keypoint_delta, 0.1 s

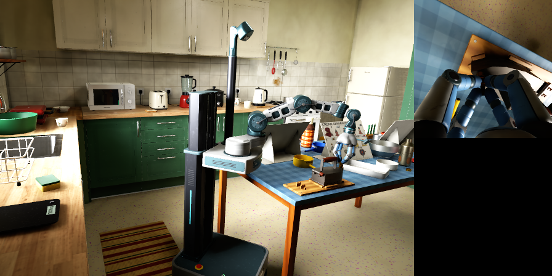R 786 497 1559, -13 99 -5, -99 -13 -7, 13, tips 0 -16 155, 15 0 156, 0 16 157, -16 0 156. Base. Camera 633, 1 24 97, 100 -3 0

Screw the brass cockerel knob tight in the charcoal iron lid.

R501500500504501497494499503t500498500i501500500m500503500r497500500 B500500500
